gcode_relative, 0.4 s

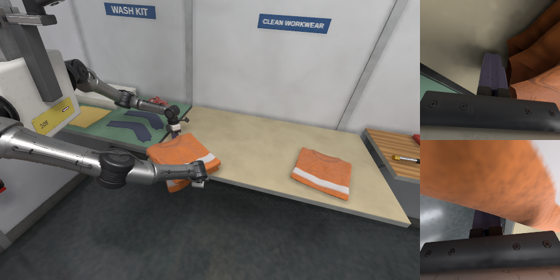R 637 50 815, 3 52 -85, 4 85 52, 0. L 454 407 819, 8 -11 -99, 54 -83 13, 0. Base. Camera 675 -665 1555, 0 82 -57, 100 3 5

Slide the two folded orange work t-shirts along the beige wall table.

T1 G91 G1 X0.4 Y3.7 Z0.1 A-0.3 B0.2 C-0.9 S0.0
T2 G91 G1 X-18.9 Y-6.0 Z-0.3 A-0.1 B-0.1 C3.2 S0.0
